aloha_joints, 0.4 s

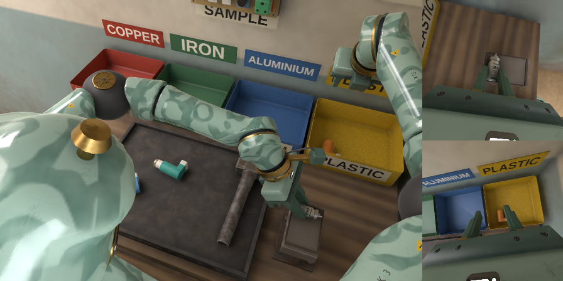R joints 119 26 -100 57 -110 82 -2, 733 -222 246, 51 8 -86, 17 -99 1, 49. L joints 107 -6 -102 77 -91 51 -20, 468 -219 99, 4 -57 -82, -100 -5 -1, 22. Torso joints 263. Base. Camera 86 -189 711, 58 29 -76, 45 -89 0
[1.873, -0.113, -1.784, 1.348, -1.580, 0.892, -0.352, 0.20, 2.079, 0.462, -1.739, 0.989, -1.924, 1.423, -0.036, 0.44, 0.263, 0.000, 0.000, 0.000]

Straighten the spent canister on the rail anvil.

[1.922, -0.115, -1.792, 1.436, -1.633, 0.869, -0.185, 0.00, 2.079, 0.463, -1.739, 0.990, -1.924, 1.423, -0.036, 0.44, 0.263, 0.000, 0.000, 0.000]
